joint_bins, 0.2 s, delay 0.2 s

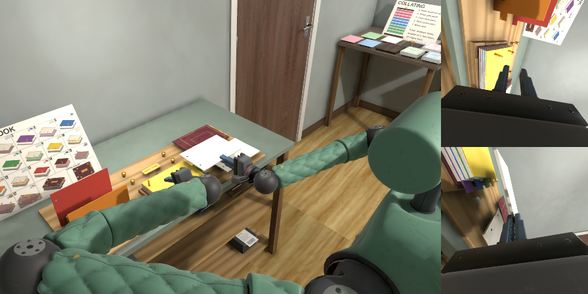R joints 61 53 -84 125 -27 -70 5, 782 -183 901, 100 4 0, 0 0 100, 4. L joints 99 42 -110 130 20 -81 13, 749 99 959, 90 0 -44, 44 0 90, 24. Torso joints 581. Base. Camera -32 616 1733, 60 -57 -56, -70 -72 -1

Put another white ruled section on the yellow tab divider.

128 108 127 122 127 116 122 0 136 137 128 116 169 142 100 55 129 128 128 128
